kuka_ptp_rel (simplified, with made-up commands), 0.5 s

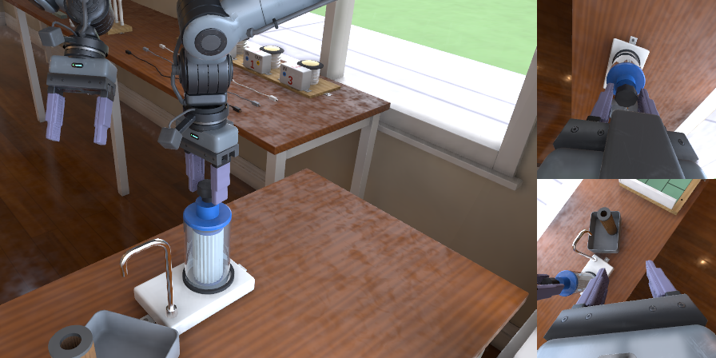R joints 57 66 -114 128 0 -61 -80, 370 -249 1103, 58 0 -82, -1 -100 0, 66. L joints 64 2 -104 76 -70 -21 -54, 384 -33 1028, 0 1 -100, 61 79 1, 45. Torso joints 727. Base. Camera 1053 73 1470, -85 -1 -53, -5 100 6

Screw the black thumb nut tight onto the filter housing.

R: PTP_REL {A1 -0.03, A2 -0.07, A3 -0.05, A4 -0.10, A5 0.15, A6 0.03, A7 -0.09}
L: PTP_REL {A1 -4.76, A2 1.45, A3 7.25, A4 -0.75, A5 -3.69, A6 -5.89, A7 53.32}
